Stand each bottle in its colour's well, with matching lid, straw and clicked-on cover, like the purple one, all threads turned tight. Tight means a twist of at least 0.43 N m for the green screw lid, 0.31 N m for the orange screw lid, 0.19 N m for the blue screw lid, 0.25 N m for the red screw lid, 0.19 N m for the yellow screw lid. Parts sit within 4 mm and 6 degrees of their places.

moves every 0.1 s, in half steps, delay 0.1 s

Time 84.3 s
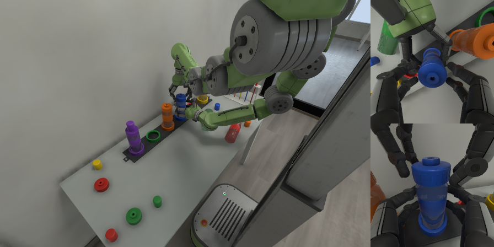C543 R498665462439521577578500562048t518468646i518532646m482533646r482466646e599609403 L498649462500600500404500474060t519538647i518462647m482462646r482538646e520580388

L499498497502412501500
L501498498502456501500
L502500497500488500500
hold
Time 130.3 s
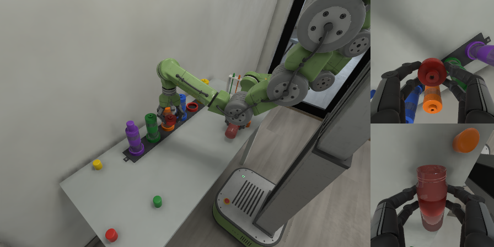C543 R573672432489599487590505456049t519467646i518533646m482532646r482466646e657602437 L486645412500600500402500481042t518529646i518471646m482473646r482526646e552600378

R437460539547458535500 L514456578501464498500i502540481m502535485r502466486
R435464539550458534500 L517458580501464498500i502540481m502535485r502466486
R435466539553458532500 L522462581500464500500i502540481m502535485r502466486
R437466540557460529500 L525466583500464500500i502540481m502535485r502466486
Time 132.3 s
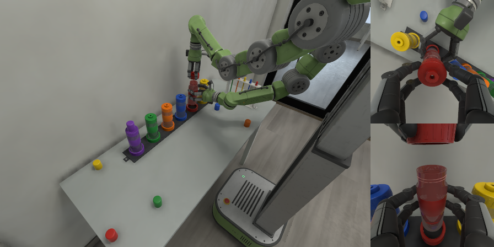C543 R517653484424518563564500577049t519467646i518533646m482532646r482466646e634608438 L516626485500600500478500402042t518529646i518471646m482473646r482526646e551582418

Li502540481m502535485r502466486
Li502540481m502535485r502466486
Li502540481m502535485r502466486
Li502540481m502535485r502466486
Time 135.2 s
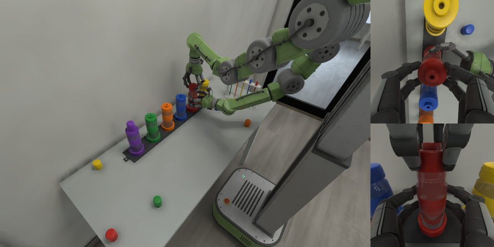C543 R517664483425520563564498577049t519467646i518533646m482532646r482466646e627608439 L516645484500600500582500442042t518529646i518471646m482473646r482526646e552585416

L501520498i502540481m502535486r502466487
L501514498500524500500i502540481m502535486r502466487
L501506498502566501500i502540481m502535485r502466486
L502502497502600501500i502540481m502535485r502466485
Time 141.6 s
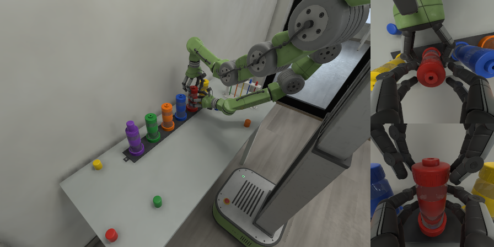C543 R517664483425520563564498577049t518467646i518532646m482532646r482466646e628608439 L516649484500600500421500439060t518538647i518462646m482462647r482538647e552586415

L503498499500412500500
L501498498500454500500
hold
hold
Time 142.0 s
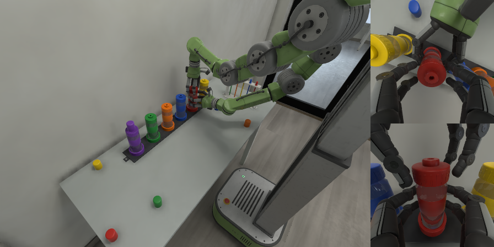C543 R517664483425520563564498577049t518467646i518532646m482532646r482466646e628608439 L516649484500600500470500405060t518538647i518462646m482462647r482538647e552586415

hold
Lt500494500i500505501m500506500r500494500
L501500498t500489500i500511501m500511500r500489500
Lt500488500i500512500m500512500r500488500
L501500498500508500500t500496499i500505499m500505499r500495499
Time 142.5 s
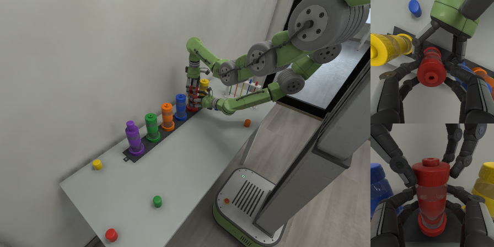C543 R517664483425520563564498577049t518467646i518532646m482532646r482466646e628608439 L516649484500600500470500405047t518530647i518468647m482469647r482531647e552586415

Rt501527492i499462485m499460483r499540486 L501500498500546500500t500489496i500517495m500516496r500485496
L502500497500586500500t500478492i500532488m500530489r500471489
L502500497502606501500t500472488i500540482m500538483r500463483
Ri499462485m499461483r499540485 L502498497500610500500t500473489r500465484
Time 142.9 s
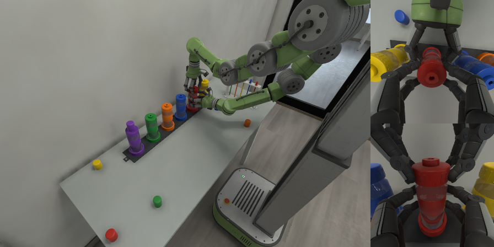C543 R517664483425520563564498577049t519467646i518532646m482532646r482466646e628608438 L516650484500600500442500419042t519528646i518470646m482472646r482526646e552585415

L502498497500612500500i500539483r500466485
L501498498500612500500
L502500497500612500500t499475490
L502498497500612500500
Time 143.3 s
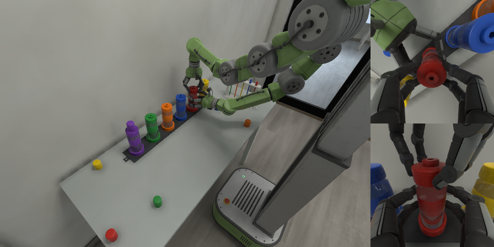C543 R517664483425520563564498577049t519466646i518532646m482532646r482465646e628608438 L516650484500600500401500486041t519527645i518470646m482472646r482526645e552585415

L502498497500612500500
L502498497500612500500
L502498497500612500500
L500500496500610500500
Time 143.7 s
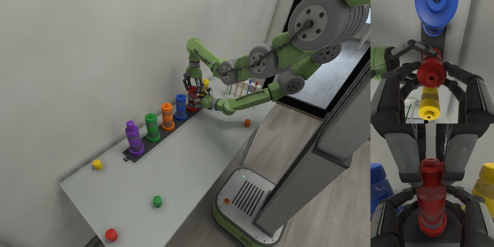C543 R517664483425520563564498577049t519466646i518532646m482532646r482465646e628608438 L516650484500600500428500570041t519527645i518471646m482472646r482526645e552585415

L500500496500612500500e500502500
L500498496500612500500
L500498496500612500500
L499498497500606500500
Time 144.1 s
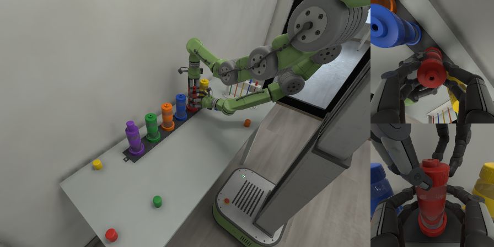C543 R516664483425520563564498577049t519466646i518532646m482532646r482465646e628609438 L516650484501600500501500600041t519527645i518471646m482473646r482526645e552585415

L499498497499582502500
L499498497499556502500
L500498496500542500500
L500498496500538500500
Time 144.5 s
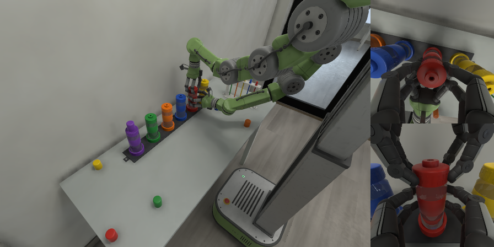C543 R516664483425520563564498577049t519466646i518532646m482532645r482465646e628609438 L516650484500600500549500587041t519527645i518471646m482473646r482526645e552584416

L499498497500538500500
L499498497499538502500
L499498497499540502500
L499498497499538502500
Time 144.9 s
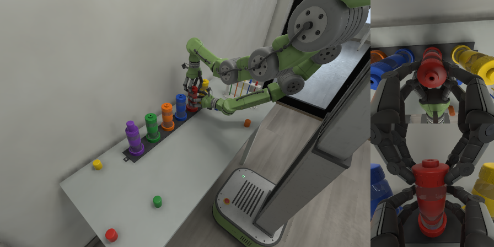C543 R516664484425520564565498576049t519466646i518531645m482531645r482465646e628609438 L516650484500600500573500568041t519527645i518471646m482473646r482526645e552584415

Rt499529491i499463486m499463485 L499498497500530500500
L499498497500522500500
L499498497499516502500
Re503498502 L499498497499516502500e498504503
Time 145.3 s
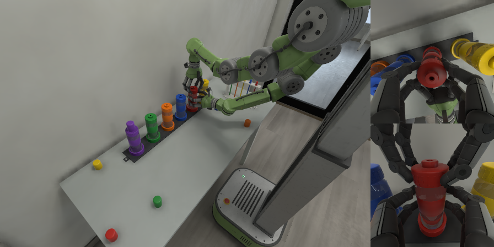C543 R517664484426520564565499576049t519465647i518531645m482531645r482464647e628609438 L516650484501600500584499554041t520527645i518471646m482473646r482526645e552584415

R501498498500500500500i499465487r499542484 L501498498500498500500i501539483m501536484r501465485
Li501539483m501536484r501465485
L501498498500498500500i501539482m501536483r501466485
R503498499502494501500 Li501539482m501536483r501466485
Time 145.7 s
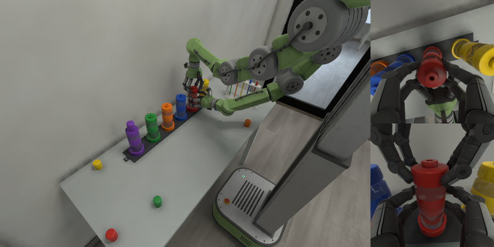C543 R517664484427520565567499575049t519465647i518530645m482530645r482464647e626608438 L516650484501600500583499555041t520527645i518471646m482473646r482526645e552585415

Li502539482m502536483r502466485
R501498498500498500500t500519496i500478495m500477494r500527493 Lt499484495i501525492m501523492r501478493
R502498497t500503500i500496500m500496500r500505500 L501496498t500497499i500505499m500504499r500496499
R505496496t500499500i500501500m500501500r500499500 L501494498t500501500i500499500m500499500r500501500
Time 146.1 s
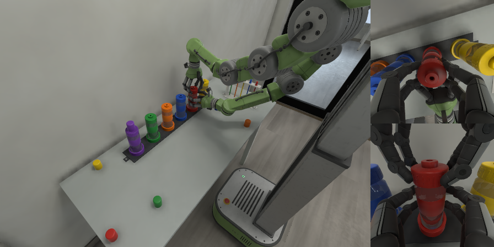C543 R517664484427520565566499575050t519465647i518531645m482531645r482464647e627608438 L516650484501600500583499555041t520528645i518470646m482473646r482527646e552585415

Rt500499500i500501500m500501500r500499500 Lt500501500i500499500m500499500
Rt500499500i500501500m500501500r500499500 Lt500501500i500499500m500499500r500501500
Rt500498500i500501500m500502500r500498500 Lt500502500i500498500m500498500r500501500
R502498497t500493499i500509500m500509500r500493499 L501492498t499508500i500493500m500492500r500508500e498492503
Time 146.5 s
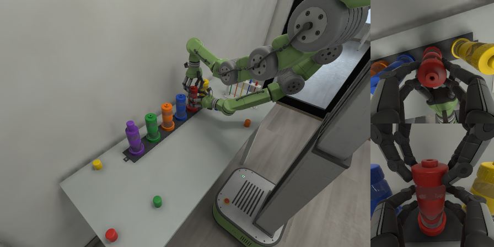C543 R517664483426520565566499575055t519462647i518533646m482533645r482461647e628609438 L516650484501600500584499554046t520530646i518468646m482470646r482529646e552585415

R509496491t500492499i500511501m500511501e510504499 L501482498t499510500i500491500m500489500r500511500e499488502
R519494483t500496500m500508501r500496499 L505464498500498500500t499507501i500495501m500492501r500508501
R533492473r500499500 L512442502500492500500t499502501m500497501
R543488464t500501500i500501500 L524432514504478500500
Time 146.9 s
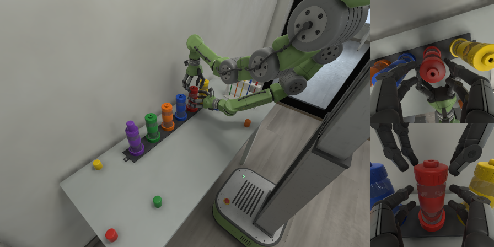C543 R520663481426520564566499576072t519455647i518543646m482543646r482456646e630609438 L516645484501600500583499555063t519540646i518460647m482461647r482539646e552584415

R546486462 L551452528507452499500m500501500
R543488464 L572474540511432497500
R530490475 L580488545512422495500
R517496486 L579492546511418492500
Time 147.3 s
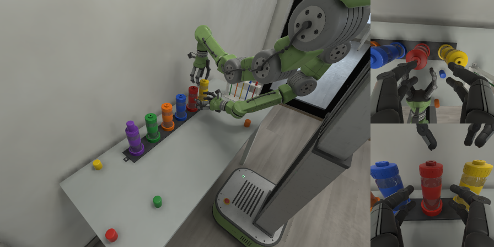C543 R529661474426521564565499576072t519456646i518544646m482543646r482455647e641610437 L528636491501600507557494582062t518539647i518461647m482461647r482539647e556584416

R506496494 L579492548513416489500
L578492545514416487500
L579492544514418487500
L579490544513418484500
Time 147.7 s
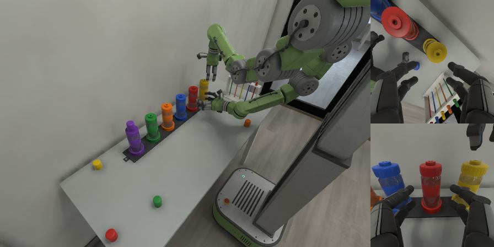C543 R530661473426520564565499576072t519456646i518544646m482543646r482455647e643610437 L544635501501599516500484599062t518539647i518461647m482461647r482539647e563586418

L578490545514418483500
L578492545513418480500
L578492545513418477500
R499500497 L578492545514420476500
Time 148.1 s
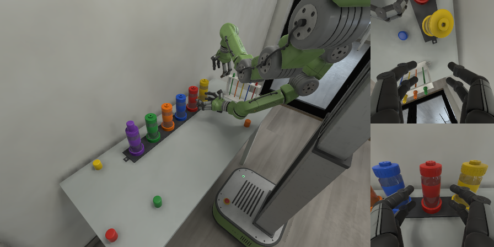C543 R530661473426520564565499576072t519456646i518544646m482543646r482455647e643610437 L561633512501597526443479580062t518539647i518461647m482461647r482539647e570586420

L578492545514420476500
L577492543513422473500
L573490541514426471500
L563492535512436475500
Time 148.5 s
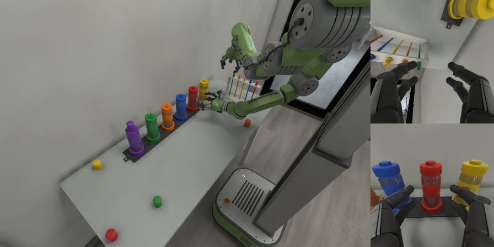C543 R530661473426520564565499576072t519456646i518544646m482543646r482455647e643610437 L577632522501594535407489534062t518539647i518461647m482461647r482539647e578584423

L546494523508454482500
L527496513505472487500
hold
L501498498
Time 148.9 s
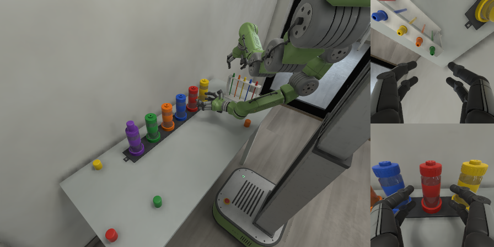C543 R530661473426520564565499576072t519456646i518544646m482543646r482455647e643610437 L586631527502592540400500505062t518539647i518461647m482461647r482539647e582582425

L499498497502500501500
hold
hold
hold
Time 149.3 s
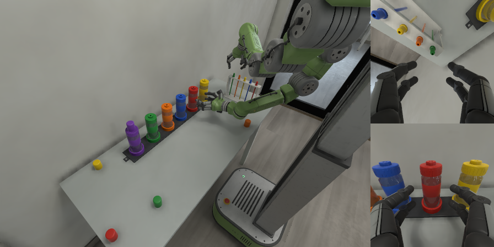C543 R530661473426520564565499576072t519456646i518544646m482543646r482455647e643610437 L585631527501591541400499505062t518539647i518461647m482461647r482539647e582583425

hold
R500498496
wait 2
R499498497
hold
Lt500498500i500502500m500502500r500498500
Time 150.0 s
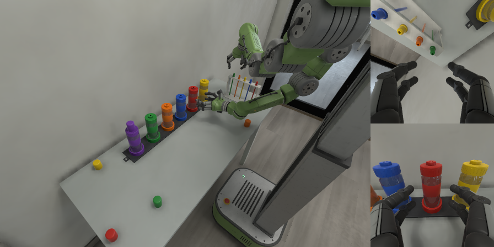C543 R530661473426520564565499576072t519456646i518544646m482543646r482455647e643610437 L585631527501591541400499505062t518539647i518461647m482461647r482539647e582583425

Lt500493500i500507500m500507500r500493500
L500502496t500488500i500512500m500512500r500488500
Lt500488500i500512500m500512500r500488500
Lt500488500i500513500m500513500r500488500
Lt500494499i500509498m500508498r500492498
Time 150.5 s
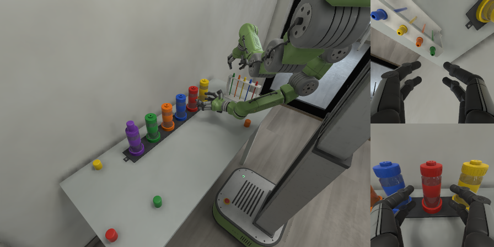C543 R530661473426520564565499576072t519456646i518544646m482543646r482455647e643610437 L585631527501591540400499505045t518530647i518469647m482469647r482531647e582583425

L501498498t500499500i500502500m500502500r500499500
L501506498t500498500i500503500m500503500r500497500
L499516497501498498500t500489497i500515495m500515496r500486496
L499532497t500499500i500501500m500501500r500499500
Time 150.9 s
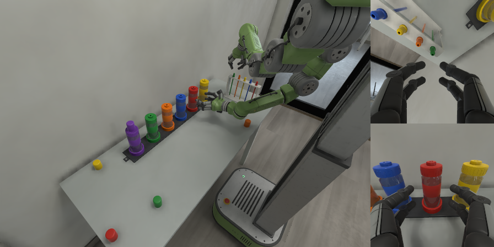C543 R530661472426520564565499576072t519456646i518544646m482543646r482455647e643610437 L586632527501591541400499505028t518522647i518478647m482478647r482523646e582583425

L499544497501498498500t500501501i500498501m500498501r500501501
L499542497
L500530496
L501514498
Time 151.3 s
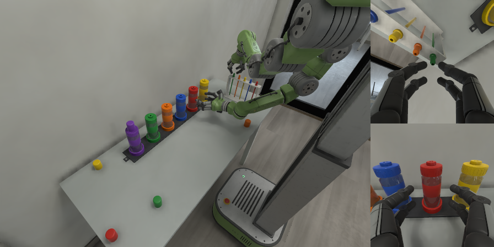C543 R530661472426520564565499576072t519456646i518544646m482543646r482455647e643610437 L585640527502591541400500503022t518519647i518481646m482481646r482519646e582584424

hold
hold
hold
L500500496t500495500i500505500m500505500r500496500
Lt500494500r500495500
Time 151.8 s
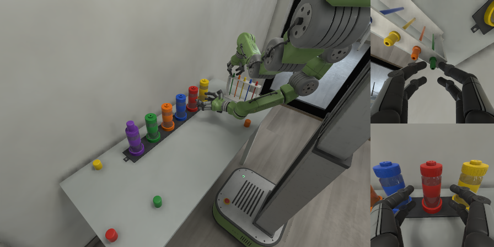C543 R530661472426520564565499576072t519456646i518544646m482543646r482455647e643610437 L585642527502591541400501503022t518519647i518481647m482481647r482519647e582584424

L499500497t500494500i500505500m500505500r500495500
Lt500495500i500505500m500505500r500495500
Li500505500m500505500r500495500
Lt500496498i500506498m500505498r500495498
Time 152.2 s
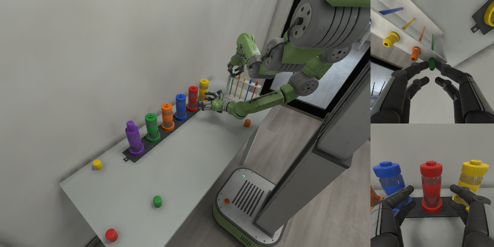C543 R530661473426520564565499576072t519456646i518544646m482543646r482455647e643610437 L585643527502591541400501503010t518512647i518486647m482487647r482513647e582584424

Lt500490495i500514493m500513494r500488494
L501496498t500484492i500522489m500519490r500481490
L501482498i500522489m500516491
L500462496t500484492i500522489m500515492r500485492
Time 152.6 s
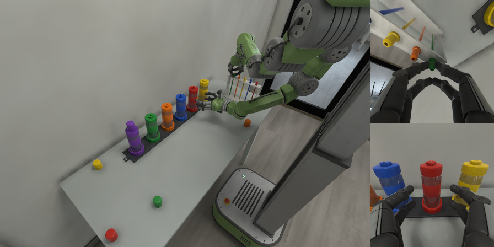C543 R530661473426520564565499576072t519456646i518544646m482543646r482455647e643610437 L585642527502591541400501503006t518511646i518488646m482495644r482506643e582584424

L500430496r500485492
L499404497m500515492
L501390498i500523488
L501386498
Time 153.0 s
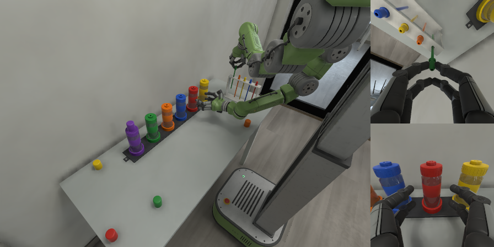C543 R530661472426520564565499576072t519456646i518544646m482543646r482455647e643610437 L585627527502591541400501503006t518510646i518488646m482495643r482506643e582583424

L501384498
L501390498
L501416498
L501444498
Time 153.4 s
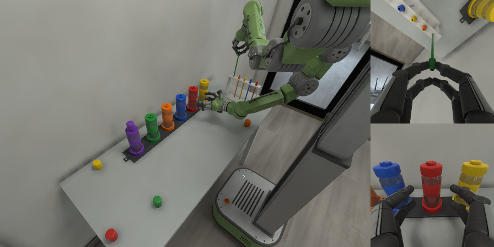C543 R530661473426520564565499576072t519456646i518544646m482543646r482455647e643610437 L585607527502591541400501503006t518510646i518489646m482495643r482506643e582576429

L499472497
hold
hold
hold
hold
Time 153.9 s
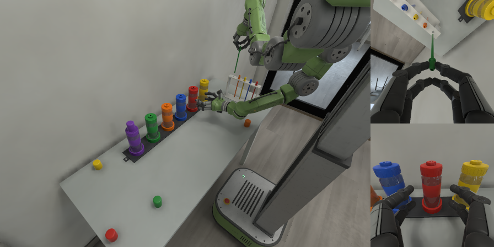C543 R530661472426520564565499576072t519456646i518544646m482543646r482455647e643610437 L585599527502591541400500503006t518510646i518489646m482495643r482506643e582573431

hold
L500498496
hold
L500498496
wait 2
B498504500
B494514500
B488528500
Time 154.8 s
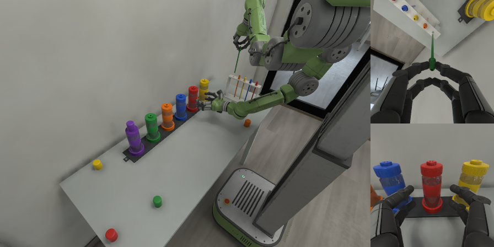C543 R529661472426520564565499576072t519456646i518544646m482543646r482455647e643610437 L585600526502591541400500503006t518510646i518489646m482495643r482506643e582573430

B483541500
B479550501
B477553501
B478551500
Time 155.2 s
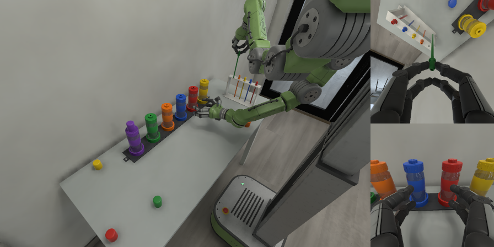C543 R523661453426520564565499576072t519456646i518544646m482543646r482455647e637610421 L579599507502591541400500503006t518510646i518489646m482495643r482506643e577574414

B482543500
B487530500
B494514500
hold
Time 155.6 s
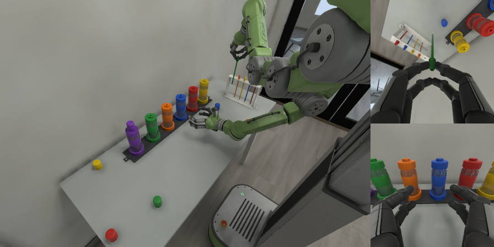C543 R518660434426520564565498576072t519456646i518544646m482543646r482455647e632610402 L573598489502591542400501503006t518510646i518489646m482495643r482506643e571573395

hold
hold
hold
hold
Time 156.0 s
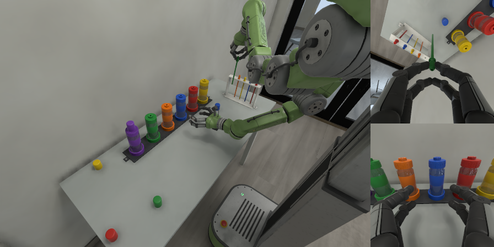C543 R519661438426521564565499576072t519456646i518544646m482543646r482455647e631610401 L574600492502591540400500503006t518510646i518489646m482495643r482506643e571573395

hold
hold
hold
hold
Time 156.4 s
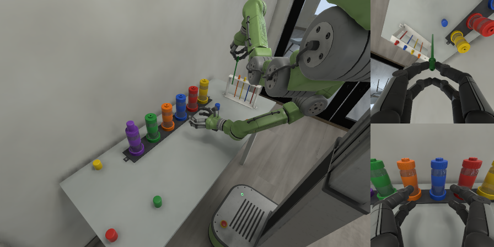C543 R518660436426520564565499576072t519456646i518544646m482543646r482455647e631610401 L574599490502591541400501503006t518510646i518489646m482495643r482506643e571573394

hold
Rt499504500i500496500m500496500r500504500 L491498495500498500500
Rt499510500i500490500m500490500r500509500 L479496488500496500500
Rt500512500i500488500m500488500r500512500 L460496482500492500500
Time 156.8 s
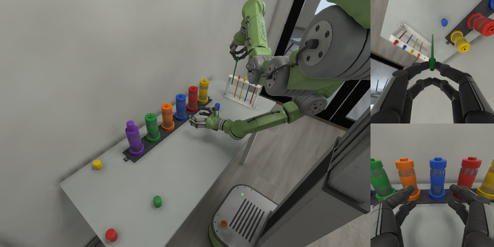C543 R518661436426520564565499576067t518458646i518542646m482541646r482457647e631610401 L573599491501591541400501502006t518510646i518489646m482495643r482506643e571573394

Rt500512500i500488500m500488500r500512500 L444494478500488500500
Rt500512500i500488500m500488500r500512500 L431494476500484500500
R502498501497500501500t500512500i500488500m500488500r500512500 L422496475500482500500
R510494508488504505500t500502499i500497499m500497499r500504499 L421496474500482500500
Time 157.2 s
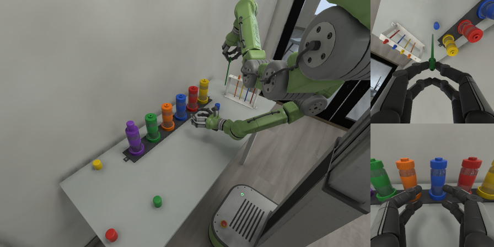C543 R518661436426520564565499576036t518474647i518527647m482526646r482472647e631610401 L560599486498591541400501493006t518510646i518489646m482495643r482506643e566575392

R520488518475510511500t500507498i500489497m500489497r500512497 L420496472500484500500
R534480537456518521500t500503500i500496500m500497500r500504500 L421496470499484502500
R548470554440526531500t500505499i500494499m500494499r500507498 L421494470499482502500
R557466562430534536500t500499501i500502501m500502501r500499501 L422494471500482500500
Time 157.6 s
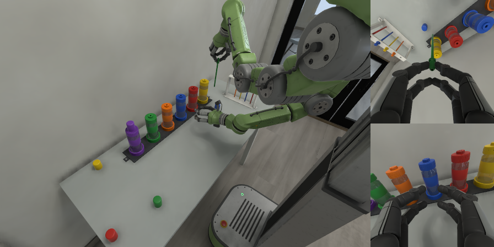C543 R524658442429528565571524567022t518481646i518519645m482518645r482481646e637609401 L543598481493591540402501481006t518510646i518489646m482495643r482506643e560578389

R558464564429540538500t500502499i500496499m500496499r500504499 L423496466500482500500
R558464564429544538500t500508497i500487496m500488496r500513496 L425496463500482500500
R558464564430548539500t500501500i500499500m500499500r500501500 L425494463499482502500
R558466564433552538500t500497502i500506502m500506502r500494502 L425496458499482502500
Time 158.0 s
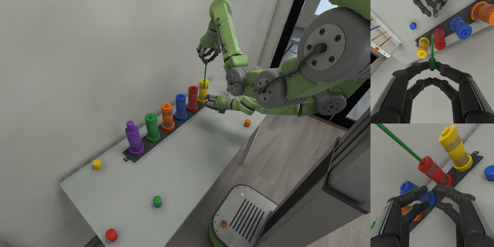C543 R535652455437542565571564528014t518484644i518514644m482514644r482486644e647606398 L529597476488591539405501470006t518510646i518489646m482495643r482506643e553579386

R557466566436554538500m500508503 L426496457500484500500
R555466565438556537500 L428496453500484500500
R557466566439560535500 L430496452500482500500
R557466566442564534500t500499500 L432496449499482502500
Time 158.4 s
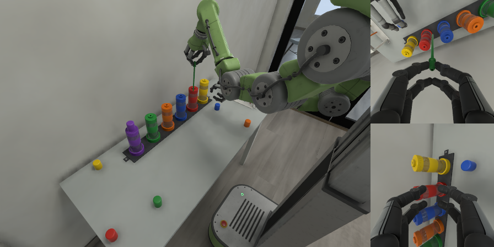C543 R549644471449559563544581461022t518481646i518519646m482519646r482481646e648603393 L511597466483591537410501457006t518510646i518489646m482495643r482506643e547580382

R557466566447568534500 L433494447499482502500
R557468566449570534500 L434496445499482502500
R558470569450572532500 L438496443500482500500
R560472570454576529500 L439496441500482500500
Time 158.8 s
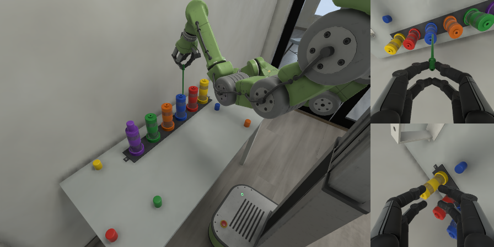C543 R561638485462571559495562422023t518480646i518520646m482519646r482481646e641602393 L497596455478591534416500445006t518510646i518489646m482495643r482506643e542582378

R560476570458578527500 L441496442500482500500
R560480570462580527500 L442496440500484500500
R561480571465582526500 L442494440499484502500
R561482571469584524500 L442496440497482501500
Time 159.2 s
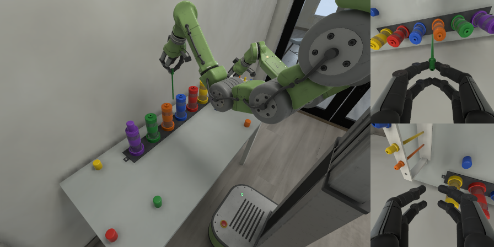C543 R574634500477582553440530426023t518480646i518520646m482519646r482480646e631602403 L483595443474591532424501435006t518510646i518489646m482495643r482506643e537583372

R561486571470584522500 L442496440498482499500
R560488570475584520500 L446496445500484500500
R555490565480580516500 L452496451499486502500
R544494549487562511500 L465496464499490502500
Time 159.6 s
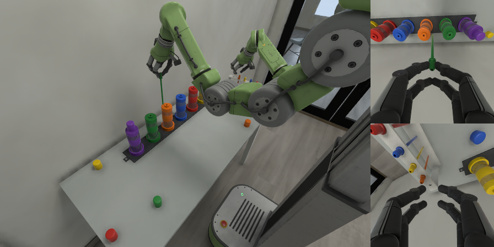C543 R587631515492589544404505471023t518480646i518520646m482519646r482480646e624599418 L471595431470591528432500427006t518510646i518489646m482495643r482506643e532583368

R528496532492542507500 L479496477500494500500
R516498513496520503500 L493498487500496500500
L499498493
R502498497500500500500
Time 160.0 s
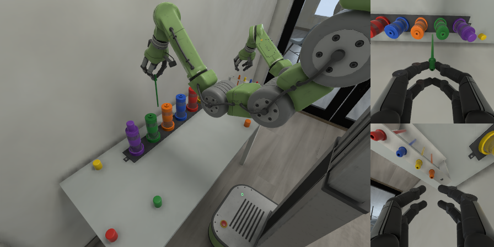C543 R593631521499592540400500497023t518480646i518520646m482519646r482480646e622596427 L467595427469591526435500424006t518510646i518489646m482495643r482506643e530583366

hold
L499500497
L490502492
L479504484
